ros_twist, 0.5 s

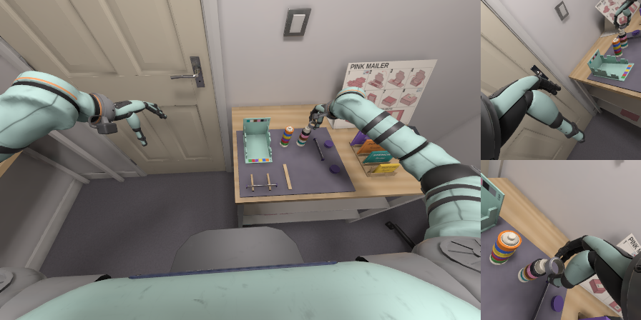R 562 -343 949, 0 0 -100, 100 -9 0, 30, tips 11 18 104, 20 61 105, 5 61 105. L 424 219 1098, 3 -19 -98, -93 36 -10, 81, tips 13 10 103, 18 -89 104, 3 -90 105. Base. Camera 93 -5 1434, 53 -3 -84, -6 -100 0

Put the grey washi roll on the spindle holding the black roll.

right_twist: {linear: {x: 0.005, y: 0.020, z: -0.033}, angular: {x: 0.00, y: 0.00, z: 0.00}}
right_gripper: {position: 0.016}
right_thumb: {thumb_x: 0.003, thumb_y: 0.000, thumb_z: 0.000}
right_index: {index_x: 0.000, index_y: 0.000, index_z: 0.000}
right_middle: {middle_x: 0.000, middle_y: 0.000, middle_z: 0.000}
left_twist: {linear: {x: 0.000, y: 0.001, z: 0.000}, angular: {x: 0.00, y: 0.00, z: 0.00}}
left_gripper: {position: 0.081}
left_thumb: {thumb_x: 0.000, thumb_y: 0.000, thumb_z: 0.000}
left_index: {index_x: 0.000, index_y: 0.000, index_z: 0.000}
left_middle: {middle_x: 0.000, middle_y: 0.000, middle_z: 0.000}
cmd_vel: {linear: {x: 0.000, y: 0.000}, angular: {z: 0.000}}
